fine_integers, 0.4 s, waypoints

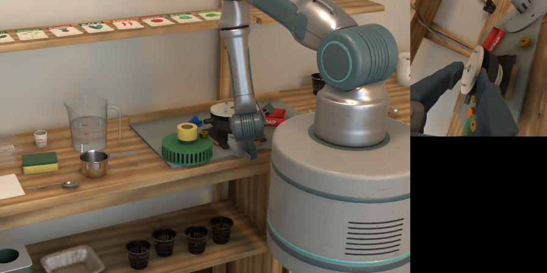R 565 117 107, 94 -16 -29, -31 -16 -94, 31. Base. Camera -1252 515 867, 90 -14 -41, -15 -99 2
56468,11687,10736,-15092,14488,-12890,3117,0,0,0

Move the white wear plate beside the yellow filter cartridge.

56934,11577,10656,-12793,13707,-11919,3116,-15,-4,-1
